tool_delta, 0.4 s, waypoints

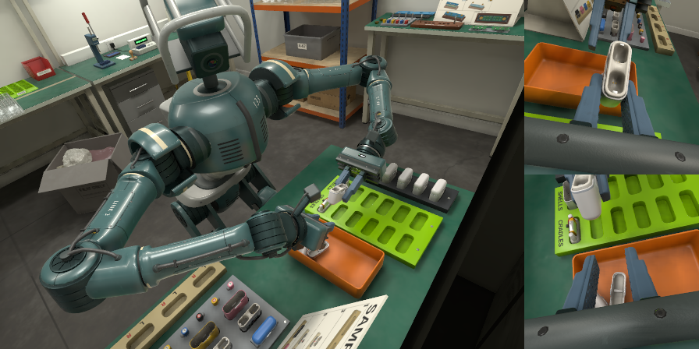R 57 533 450, 53 63 57, 74 0 -68, 30. L 113 526 527, -65 31 -69, -73 1 69, 21. Base. Camera 643, -10 63 77, 99 15 0

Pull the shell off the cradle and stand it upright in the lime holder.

R574491486500533501500 L500500500500500500479 B500500500
